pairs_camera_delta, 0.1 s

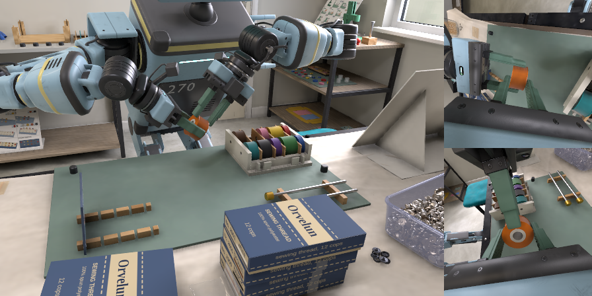R -64 -50 854, 72 45 52, 34 42 -84, 55. L -42 -75 851, -60 79 14, 72 45 52, 33. Base. Camera 454, 2 -90 -44

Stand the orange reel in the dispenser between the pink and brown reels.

R: position x=+0 y=+0 z=+0 grip=-6 | L: grip=-7 | base forward=+0 left=+0 turn_left=+0.0
